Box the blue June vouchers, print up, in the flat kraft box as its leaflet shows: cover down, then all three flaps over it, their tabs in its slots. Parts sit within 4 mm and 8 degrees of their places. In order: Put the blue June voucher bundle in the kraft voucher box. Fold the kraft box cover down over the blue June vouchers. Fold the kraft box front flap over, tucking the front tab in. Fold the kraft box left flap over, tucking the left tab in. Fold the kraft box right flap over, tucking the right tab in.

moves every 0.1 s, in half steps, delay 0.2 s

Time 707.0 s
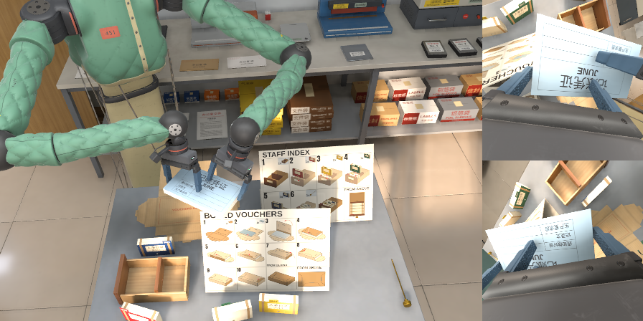C546 R438768479502595470415518549110e313710476 L471767473465591479421483558110e539729602

hold
B500499501
B500499501
B499498501
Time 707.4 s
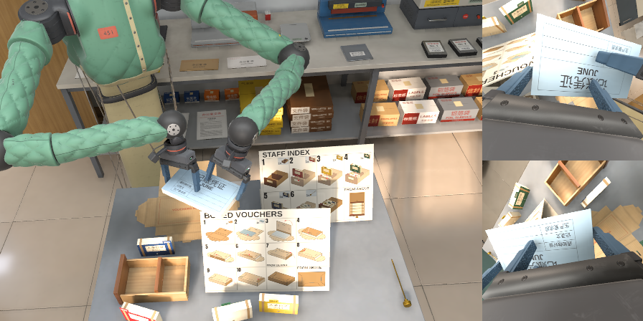C546 R438768479503595470415518549110e311711476 L470767474465591479420483558110e537729602

B498496501
B498495501
B497494501
B496493502
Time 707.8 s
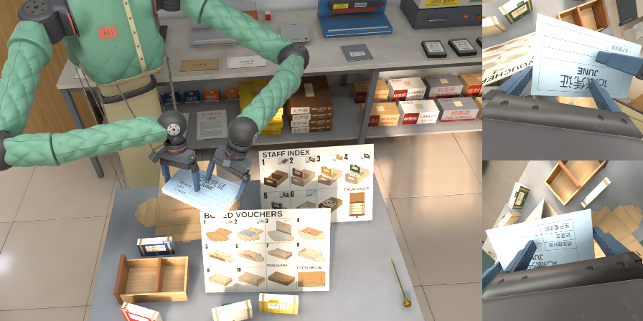C546 R437768479502595470415518549110e311710475 L470767474465591479420483558110e536729603

B496492503
B496491502
B496491502
B496491503
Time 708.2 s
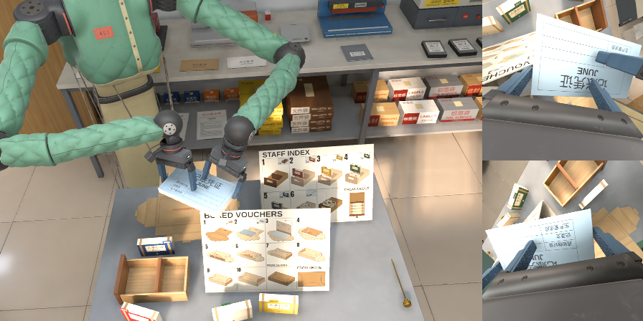C546 R434768480503595470414518548110e308710475 L467767475465591479420483557110e533729604

B496491503
B496491503
B496491502
B496492502
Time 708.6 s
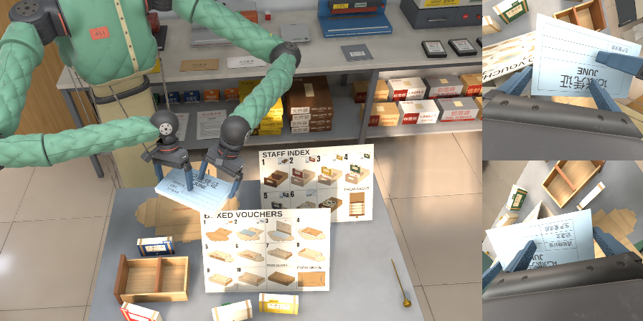C546 R432768480503595470414518548110e306710475 L464767475466591478419483557110e529729605

B497493502
B498494502
B498496501
B498497501
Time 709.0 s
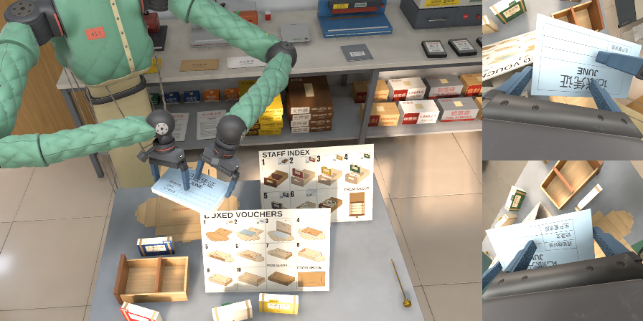C546 R429768480503595470414518547110e303710474 L462767476466591478419483556110e526729606

hold
hold
B499499500
B499497501
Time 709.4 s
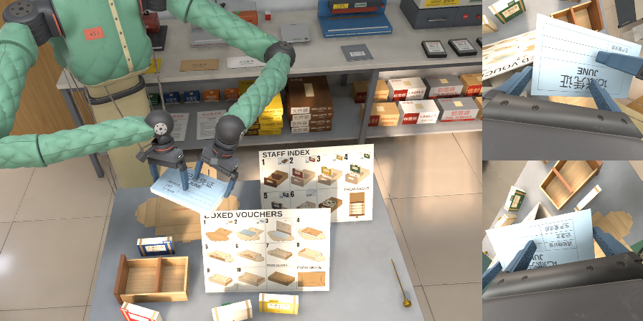C546 R428768481503595470413518547110e302711474 L461767476466591478419483556110e524729607

B498496501
B497494502
B497493502
B497492502
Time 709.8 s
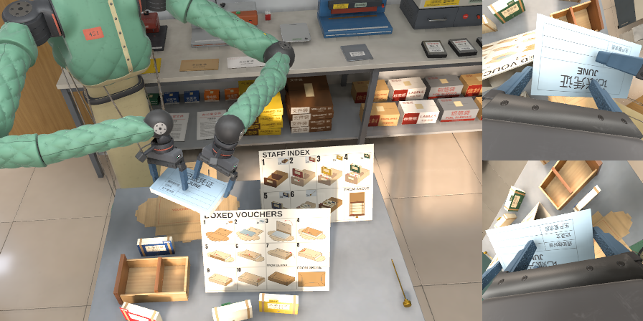C546 R427768481503595470413518547110e301710474 L460767476466591478419483556110e523729607

B496492502
B496491503
B496491503
B496491503
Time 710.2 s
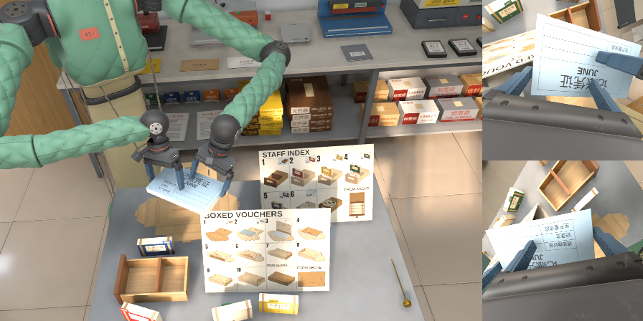C546 R424768481504595470413518546110e299710473 L457767477466591478418483555110e520729608

B496491502
B495491502
B496491502
B497492502
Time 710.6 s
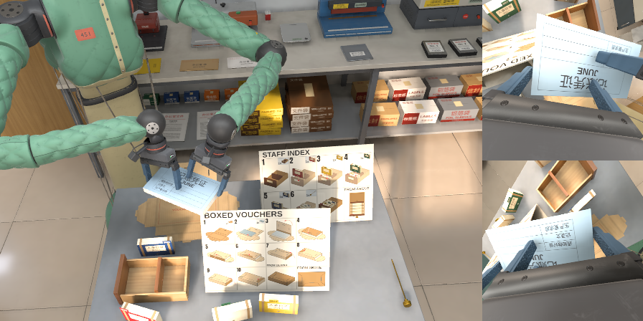C546 R422768481504595470413518545110e296710473 L454767478466591477418483555110e516729609

B497494502
B497495502
B498496501
hold
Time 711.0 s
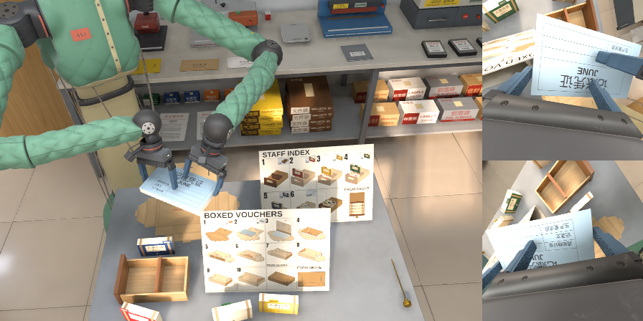C546 R419768482504595470412518545110e293710472 L452767478466591477418483554110e513729610

hold
B500499501
B499497501
B498496501
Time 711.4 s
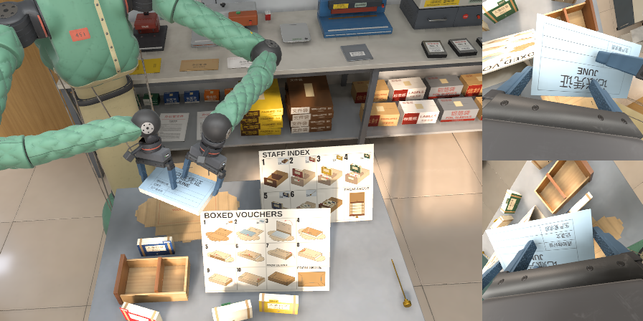C546 R418768482504595470412518545110e293710472 L451767478466591477418483554110e512729610

B498495501
B497494502
B496493502
B496492502
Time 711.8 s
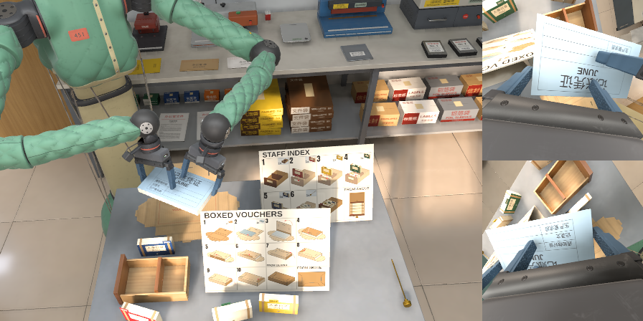C546 R417768482504595470412518544110e291710472 L450767479466591477417483554110e510729611

B496491503
B496491503
B496491503
B496491503
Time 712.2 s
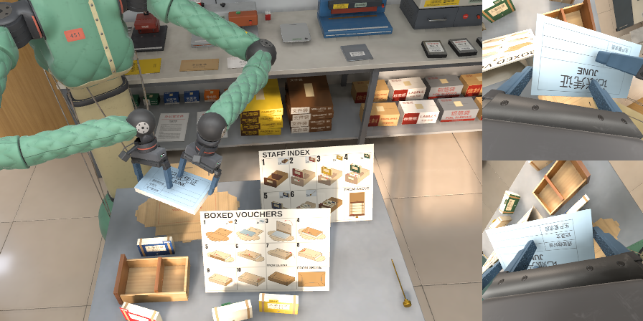C546 R414768483504595470412518544110e289710471 L447767479467591477417483553110e507729612

B496490503
B496491502
B496492502
B497493502
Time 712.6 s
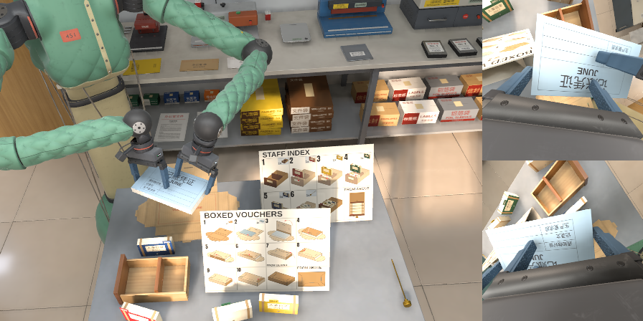C546 R412768483505595470411518543110e286710471 L445767480467591477417483552110e502729613

B497494502
B498496501
B499498500
hold
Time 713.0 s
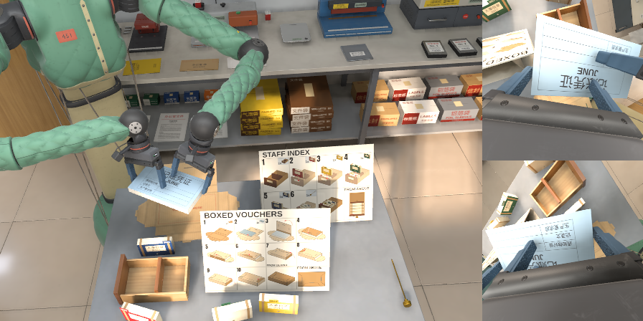C546 R409768483505595470411518542110e284710470 L442767480467591476416483552110e499729614

B499499501
B499498501
B499497501
B498496501
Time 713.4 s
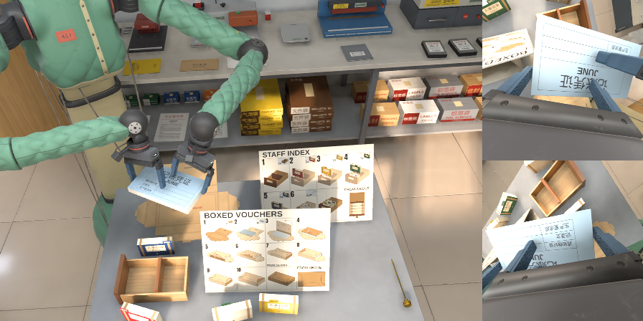C546 R409768483505595470411518542110e283711470 L442767480467591476416483552110e499729614

B497494502
B497493502
B497492502
B496491502
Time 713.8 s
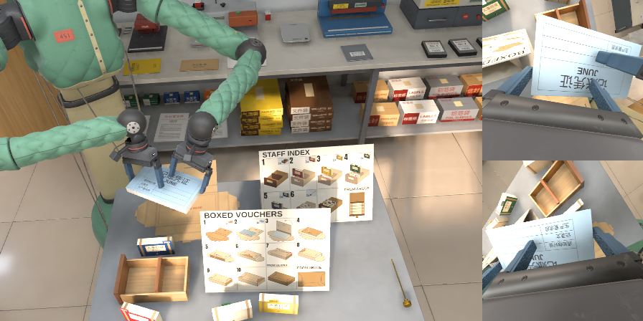C546 R407768483505595470411518542110e282710470 L440767481467591476416483551110e497729614

B495491503
B496491503
B496491502
B496491502
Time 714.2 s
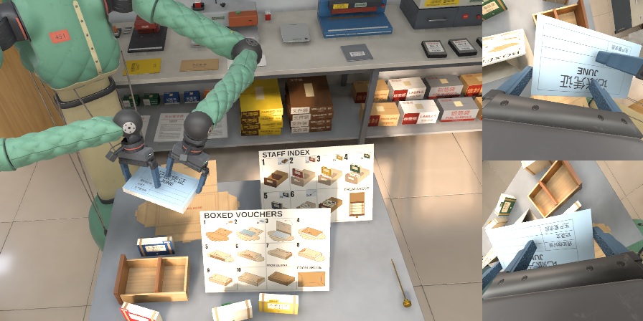C546 R404768484505595470411518541110e279710469 L437767481467591476416483551110e493729615

B496491503
B496492503
B496493502
B497494501
